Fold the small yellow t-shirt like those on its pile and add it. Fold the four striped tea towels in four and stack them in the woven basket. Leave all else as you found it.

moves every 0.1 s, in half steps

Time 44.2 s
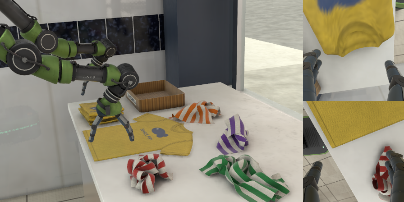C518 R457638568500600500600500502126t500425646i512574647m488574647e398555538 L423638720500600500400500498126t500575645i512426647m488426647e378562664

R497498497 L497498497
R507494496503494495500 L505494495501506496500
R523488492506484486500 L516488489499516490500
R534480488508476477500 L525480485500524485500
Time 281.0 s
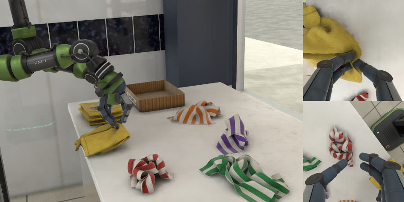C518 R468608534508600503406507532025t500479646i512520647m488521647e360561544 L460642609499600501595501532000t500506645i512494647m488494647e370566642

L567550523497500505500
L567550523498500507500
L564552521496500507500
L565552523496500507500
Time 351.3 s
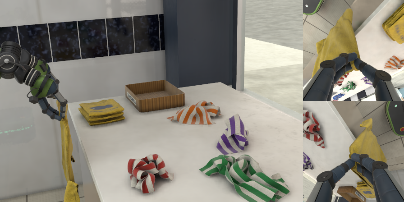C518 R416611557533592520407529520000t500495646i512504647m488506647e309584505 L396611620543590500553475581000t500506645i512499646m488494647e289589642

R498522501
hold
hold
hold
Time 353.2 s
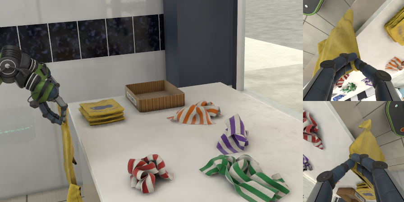C518 R416614557533592520407529520000t500495646i512504647m488505647e310588505 L396614620543590500553475581000t500506645i512499646m488494647e289594641

B509500500
B521500500
L504502501 B534500500
L511506503 B545500501
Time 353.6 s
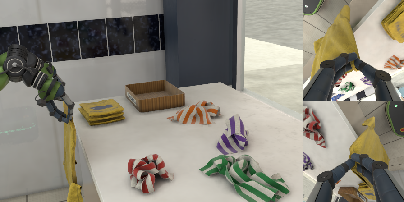C518 R424614560534592520407530520000t500495646i512504647m488505647e317588508 L404614622543590500552475581000t500506645i512499646m488494647e296594644

B554500501
B559500501
B560500500
B557500501
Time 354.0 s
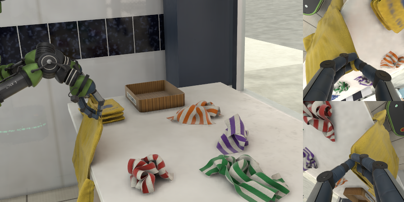C518 R449614568533592520406529520000t500495646i512504647m488505647e340588515 L429614630543591500552475581000t500506646i512499646m488494647e319594651

B551500501
B542500501
B532500500
B519500500
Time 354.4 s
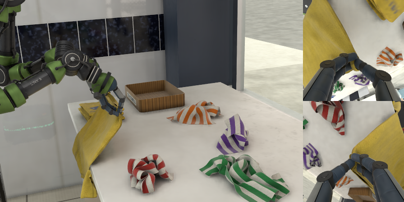C518 R465615573533592520406529520000t500495646i512504647m488505647e357588520 L445615636542591500552475582000t500506646i512499646m488494647e336594656

hold
hold
hold
hold
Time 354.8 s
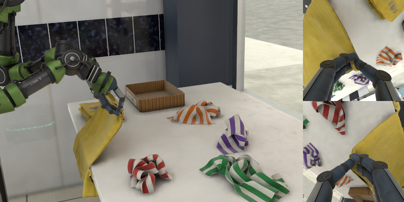C518 R464614573533592520407530520000t500495646i512504647m488505647e359588520 L444614635543590500552475582000t500506646i512499646m488494647e337594657

hold
hold
hold
hold
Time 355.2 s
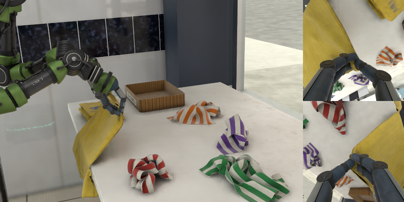C518 R465614573533592520406529520000t500495646i512504647m488505647e359588521 L445614636543590500552475582000t500506646i512499646m488494647e338594657

hold
hold
hold
hold
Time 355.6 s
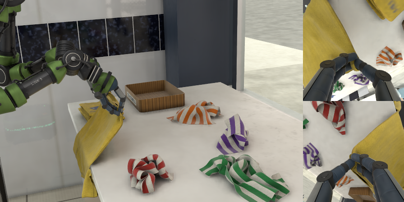C518 R465614573533592520407529520000t500495646i512504647m488505647e359588521 L445614636543590500552475582000t500506646i512499646m488494647e338594657

hold
hold
hold
hold
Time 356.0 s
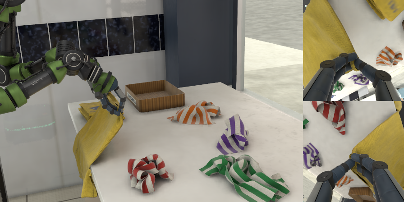C518 R465614573533592520406529520000t500495646i512504647m488505647e359588521 L445614636543590500552475582000t500506646i512499646m488494647e338594657

hold
hold
hold
hold
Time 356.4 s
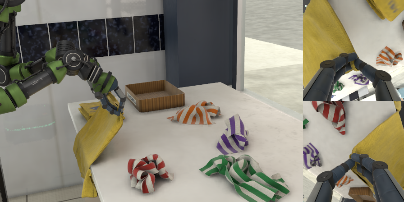C518 R465614573533592520406529520000t500495646i512504648m488505647e359588521 L445614636543590500552475582000t500506646i512499646m488494647e338594657

hold
hold
hold
hold
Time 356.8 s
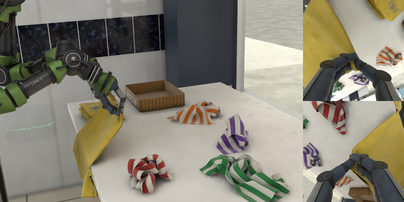C518 R465614573533592520406529520000t500495646i512504648m488505647e359588521 L445614636543590500552475582000t500506646i512499646m488494647e338594657

hold
hold
R519506507 L519506507
R539514512 L539514512502502499500
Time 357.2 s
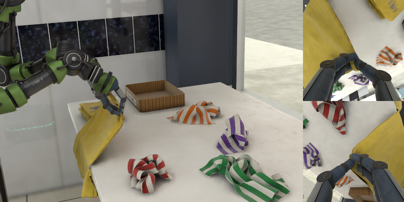C518 R466615574533592520407529520000t500495646i512504648m488505647e359589521 L446615636543590500552475582000t500506646i512499646m488494647e338594657

R557522517500498500500 L557522517504504501500
R566524519 L564524521
R568524520 L568524520504504501500
R566524521499498498500 L566524521
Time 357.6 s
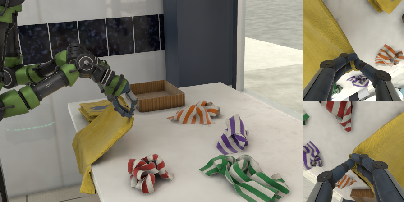C518 R476619577533592521406529519000t500495646i512504648m488505647e366592527 L456618639542591501554474580000t500506646i512499646m488494647e344596652

R566524519499498498500 L566524521504504499500
R564524519 L564524521504504501500
R566524519499498498500 L564524521504504501500
R566524519 L564524521504504501500
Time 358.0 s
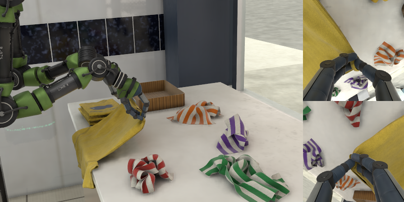C518 R486623580533592520406530518000t500495646i512504648m488505647e375595533 L466623642541591502556473578000t500506646i512499646m488494647e351597649

R564526519500498500500 L564526519
R562528520500498500500 L562528520504502499500
R559532519 L559532519504502499500
R557538517 L555538520
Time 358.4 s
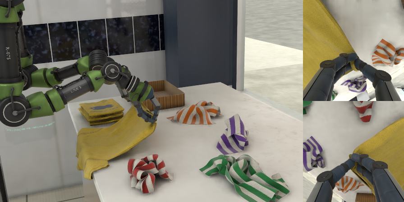C518 R496627583533592521406529517000t500495646i512504648m488505647e384596538 L476627645541591503557471577000t500506646i512499646m488494647e359597647

R555540518 L555540518502502499500
R555542518 L555542518
R555542518 L555542518501504498500
R555542518 L555542518
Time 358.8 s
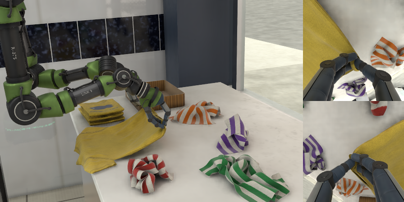C518 R505634586533592521406529517000t500495646i512504648m488505647e391597541 L485634648541591503558471576000t500506646i512499646m488494647e366597646

R555542518 L553544518
R553542518 L553542518500502500500
R555542518 L554542520
R552540516 L551540519502502499500
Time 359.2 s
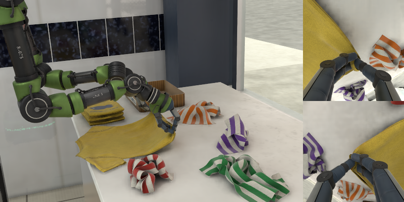C518 R514641588533592521406529517000t500495646i512504648m488505647e399597545 L494641651541591503559471575000t500506646i512499646m488494647e373596645

R536530511 L537528512
R521516507 L521516507
hold
hold
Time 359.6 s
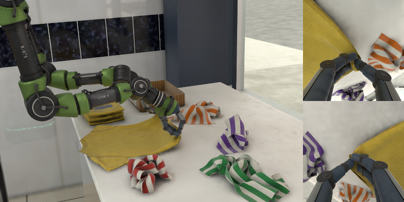C518 R518644590533592521406530517000t500495646i512504648m488505647e404596547 L498644652542591504559470575000t500506646i512499646m488494647e378595645

hold
hold
hold
hold
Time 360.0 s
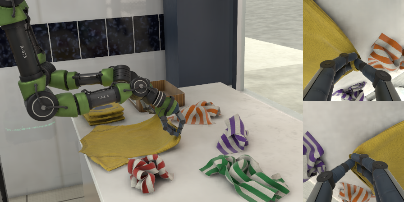C518 R518644590533592521406530517000t500495646i512504648m488505647e404596547 L498644652542591504559470575000t500506646i512499646m488494647e378595645

hold
L499498502
hold
hold
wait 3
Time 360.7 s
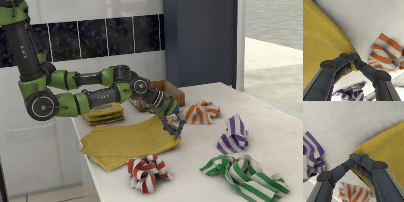C518 R518644590533592521406530517000t500495646i512504648m488505647e404596547 L498644652542591504559470575000t500506646i512499646m488494647e378595645

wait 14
R500504500507502502500 L498504501489500497500
R502510499512504505500 L499512502475500493500
R504516501519504507500 L500518506466500489500
R504516501521506509500 L500520506461500488500
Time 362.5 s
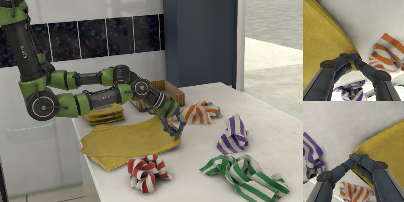C518 R518646590531592525406527520000t500495646i512504648m488505647e404596547 L498646652544589495558475577000t500506646i512499646m488494647e377595646

R504516501521506509500 L500520506461500488500
R504516499521506509500 L500518506461500488500
R504518501521506509500 L500518506461500486500
R504518501521506509500 L500518506461500486500
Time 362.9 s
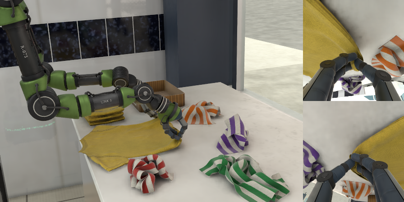C518 R519649590528590534405520525000t500495646i512504648m488505647e406596546 L499649653550584477557489581000t500506646i512499646m488494647e375595648

R504520501521508509500 L500520506461500486500
R502518499521506509500 L500520506461500488500
R500514500516506506500 L499514504473500491500
L499506502484500494500
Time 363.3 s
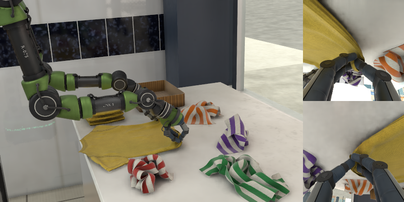C518 R520652590525587543406512530000t500495646i512504648m488505647e407595546 L499652653555574461557502582000t500506646i512499647m488494647e374595649

L498500501
hold
hold
hold
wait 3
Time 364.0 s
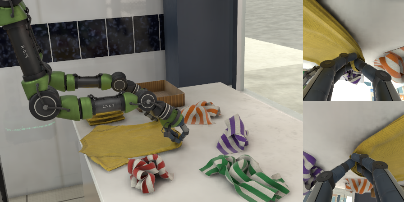C518 R520652591525586544406511531000t500495646i512504648m488505647e407595546 L499652653556572459557503582000t500506646i512499647m488494647e374596649

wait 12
R500498500 L500500500
R504504501497500503500 L509504504507502504500
R511510503493500506500 L519508507513504511500
R516514506490498509500 L528512511519506515500
R521516507491498511500 L532514512522506519500
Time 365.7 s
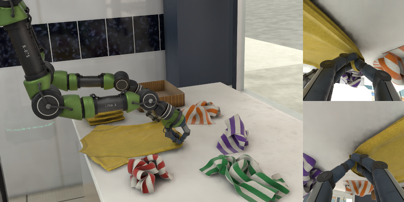C518 R521653591523588542405510531000t500495646i512504648m488505647e410595547 L501653654552576462558501581000t500506646i512499647m488494647e378595650

R521518507489500512500 L532516512524506518500
R518516505490500509500 L530516510524506518500
R511510503491500507500 L521510507518504514500
R504506501 L512504505
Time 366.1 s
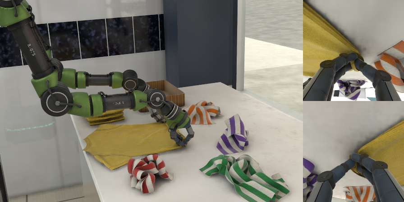C518 R524656592518591537405506530000t500495646i512504648m488505647e416593550 L506656656543585470561497579000t500506646i512499646m488494647e387592650

hold
hold
hold
R500498500 L501500502i500517490m500520489
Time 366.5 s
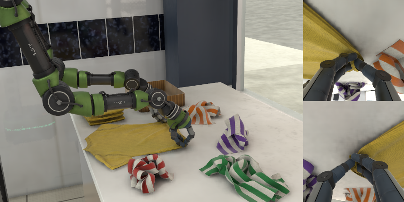C518 R525657592517592536405506530000t500495646i512504648m488505647e417593550 L507657657542586471561497579000t500506646i512499646m488494647e388592650

R500498500499502502500 L502500506498502501500t500485491i500508494m500511493
R501500498497504503500 L502498508t500505498i500490499m500494498
R503500495497504503500 L503498510t500518500i500482500m500482499
R504502493495504504500 L502498508500500500500t500519501i500483501m500481500
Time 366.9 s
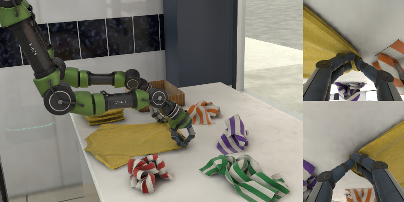C518 R525657592517592535405505531000t500495646i512504648m488505647e418593550 L507657657541586470562497578003t500510644i512491646m488489646e389592650

R504502493495504504500 L502498508t500519501i500480501m500482500
R506502490493506504500 L502496508t500509500i500489500m500492500
R506502490 L502496508i500494500m500498500
R506500490493506504500 L502496508
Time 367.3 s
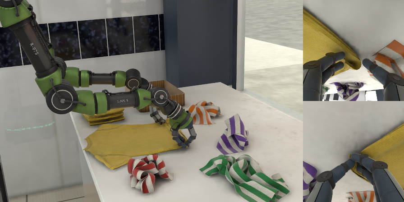C518 R526657590516594532406504533000t500495646i512504648m488505647e420592551 L508657659541586471562497579036t500527645i512475646m488473646e390591651

R504500493 L502496508t500499500
R504500493493504504500 L502496508
R504500493493504504500 L502494508
R506500492493504504500 L502494508
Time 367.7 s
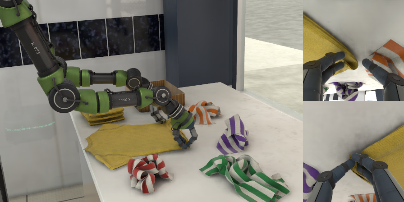C518 R527658589514595528407503535000t500495646i512504648m488505647e422591552 L509656660541586471562497579035t500526645i512474646m488474646e391591651

R506500492495504504500 L502496508
hold
L499498504
hold
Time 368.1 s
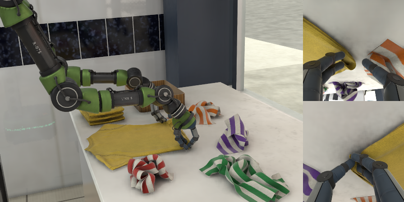C518 R528658588513596526407503537000t500495646i512504648m488505647e423591552 L509656661541586471562497579035t500526645i512474646m488474646e391591651

R499498498
hold
hold
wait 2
R499498498500502500500t500526484m500481490
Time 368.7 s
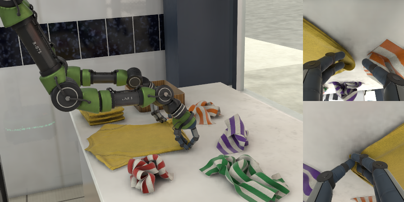C518 R528658588513596526407503537000t500495646i512504648m488505647e423591552 L509656661541586471562497579035t500526645i512474646m488474646e391591651

R503498497t500516490i500488493m500489494 L498496501
R505498496t500497497i500506498m500505498 L498494501
R507498496499500498500t500484499i500515499m500513499 L499494502
R507498496t500483500i500514499m500517500 L499494502
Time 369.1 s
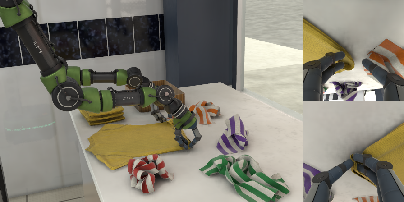C518 R529658587513596526407503538007t500487644i512511646m488512645e424591552 L509655661541586471562497579035t500526645i512474646m488474646e391591651

R507498496t500482501i500517500m500516501 L499494502
R505496495t500492500i500509500m500508501 L499492502502498499500
R505492495500502500500t500498501i500505501m500502501 L497488505
R507486494 L497480505504498501500
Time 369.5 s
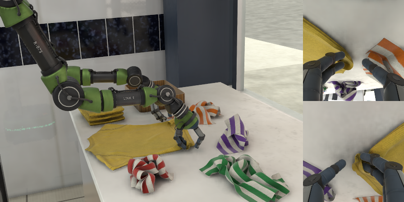C518 R530658587514596526407503538029t500476645i512522646m488523647e425590552 L509654662541586472561497579035t500526645i512474646m488474646e391591651

R507480494t500501500 L496472507504496501500
R507474494 L496466507505496503500
R505470495 L496462507505494503500
R496454495499500498500 L492454508504494505500
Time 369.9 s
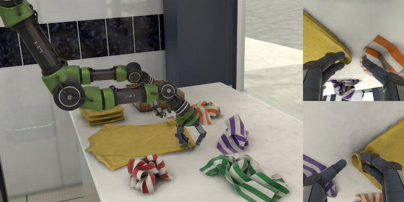C518 R532654586514596525408503538028t500477645i512523647m488522647e425590552 L509649663541588475559495580035t500526645i512474646m488474646e390591651

R484438496499502498500 L488446508504492507500
R473424499501504498500 L482438509502492508500
R467414501501504498500 L479434508503490510500
R465412502503504497500 L478432510503490510500
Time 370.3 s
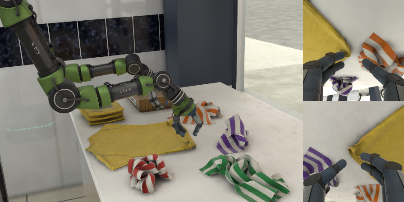C518 R528642585516595526408505540028t500477645i512522647m488522647e421592551 L506640665538590478556497583035t500526645i512474646m488474646e389592651

R467416501501504498500 L479436508503490510500
R475438501 L485452506
R485464500 L490472503
hold
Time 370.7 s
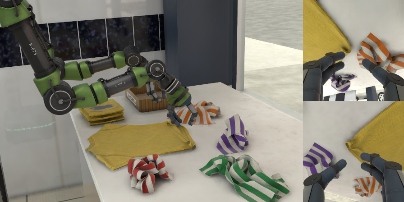C518 R525633586517595526409505541028t500477645i512522647m488522647e418593551 L504633666536591480553498585035t500526645i512474646m488474646e389592651

hold
hold
hold
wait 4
R466496520500496500500t500499500m500501500 L483492515496496501500t500499500i500501500m500501500
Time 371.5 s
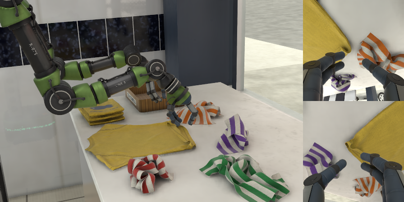C518 R525633586517595526409505541028t500477645i512522647m488522647e418593551 L504633666536591480553498585035t500526645i512474646m488474646e389592651

R432494540500492500500 L469484532492494500500t500494498i500505499m500505499
R404492558498488501500 L459480545487492499500t500498500i500501500m500501500
R393490563498486501500 L452478551485492500500t500493498i500506499m500505499
R390490567496486501500 L452478551485492500500t500500501i500501500m500501500
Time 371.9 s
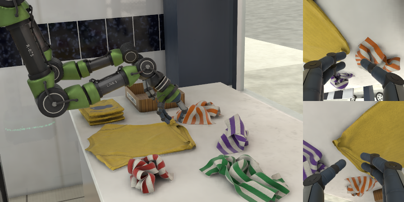C518 R513632593516595526407505537030t500476645i512522647m488523647e410595550 L499631671536590477550502587028t500523644i512477646m488477646e386593652

R390492567497486503500 L455478552485492500500t500495499i500505499m500505499
R390494567497486503500 L455478552485492500500t500503502i500498501m500499501
R392494568499486502500 L455480552485492500500t500503501
R393496570499486502500 L454480550487492499500
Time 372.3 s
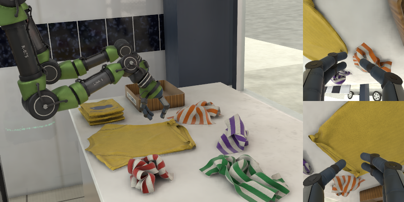C518 R496631603513596525405505530030t500476645i512522647m488523647e402596548 L493628679538588471546509588027t500522645i512478646m488478646e382593654

R395500571499488502500 L453480549487492499500
R399508576497490505500 L455484546490494501500
R404516581 L456486544492496500500
R410522586 L460488541494498502500
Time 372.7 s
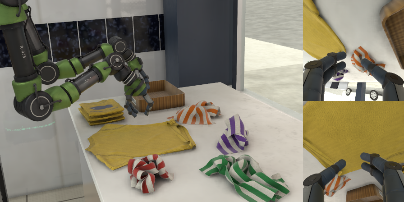C518 R481632615510596524403504524030t500476645i512522647m488523647e397597547 L486625687539586467543515589029t500524645i512477647m488477647e379594656

R412526587499498504500 L460488541494498502500
R411526588499498504500 L459488539494498502500
R411526588499498504500 L459488539494498502500
R410526586497500505500 L459488539
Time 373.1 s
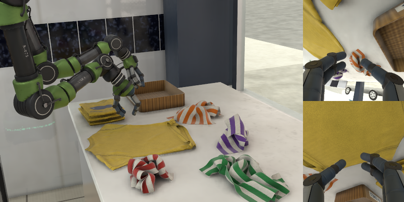C518 R467636629508597524403503523030t500476645i512522647m488523647e397596550 L480623693539585465541518589029t500524645i512477647m488477647e377594657

R410526586497500505500 L459488539494498502500
R412526587497498505500 L460488541
R411526588500498506500 L460488541494498502500
R411526588500498506500 L460488541494498502500
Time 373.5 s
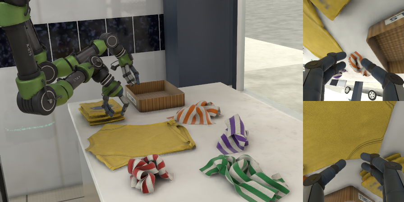C518 R454641643506597522403501523030t500476645i512522647m488523647e398595556 L473622700538585463541521589029t500524645i512477647m488477647e376595658

R415524582 L460488536494498502500
R436516560 L470492525
L483494513
R484504511
